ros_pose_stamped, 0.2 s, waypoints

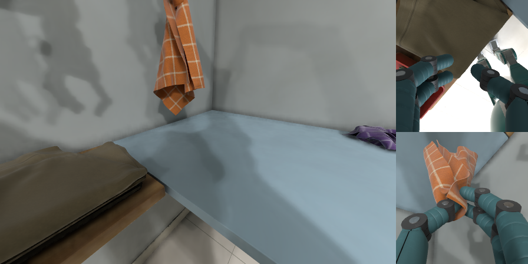R 568 -151 376, 29 -1 -96, 39 92 11, 0, tips 0 -6 146, 12 5 147, -12 4 147. L 441 115 243, 0 0 -100, -50 -87 0, 21, tips 0 19 145, 12 -18 147, -12 -18 146. Base. Head -25 22. Camera 186 -39 177, 84 -39 -37, -42 -91 0
right_pose: {position: {x: 0.5684, y: -0.1510, z: 0.3760}, orientation: {x: 0.204, y: 0.968, z: 0.025, w: 0.146}}
right_gripper: {position: 0.0000}
right_thumb: {thumb_x: 0.0000, thumb_y: -0.0061, thumb_z: 0.1461}
right_index: {index_x: 0.0115, index_y: 0.0052, index_z: 0.1471}
right_middle: {middle_x: -0.0115, middle_y: 0.0036, middle_z: 0.1473}
left_pose: {position: {x: 0.4412, y: 0.1150, z: 0.2428}, orientation: {x: 0.966, y: -0.258, z: 0.002, w: 0.002}}
left_gripper: {position: 0.0207}
left_thumb: {thumb_x: 0.0000, thumb_y: 0.0194, thumb_z: 0.1452}
left_index: {index_x: 0.0115, index_y: -0.0184, index_z: 0.1465}
left_middle: {middle_x: -0.0115, middle_y: -0.0185, middle_z: 0.1462}
base: {forward: 0.0000, left: 0.0000, turn_left: 0.000}
head: {pan: -0.437, tilt: 0.384}

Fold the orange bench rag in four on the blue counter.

right_pose: {position: {x: 0.5618, y: -0.1347, z: 0.3871}, orientation: {x: 0.212, y: 0.965, z: 0.027, w: 0.152}}
right_thumb: {thumb_x: 0.0000, thumb_y: 0.0243, thumb_z: 0.1264}
right_index: {index_x: 0.0115, index_y: -0.0188, index_z: 0.1338}
right_middle: {middle_x: -0.0115, middle_y: -0.0209, middle_z: 0.1331}
left_pose: {position: {x: 0.4410, y: 0.1150, z: 0.2432}, orientation: {x: 0.966, y: -0.258, z: 0.002, w: 0.002}}
left_gripper: {position: 0.0205}
left_index: {index_x: 0.0115, index_y: -0.0181, index_z: 0.1464}
left_middle: {middle_x: -0.0115, middle_y: -0.0181, middle_z: 0.1461}
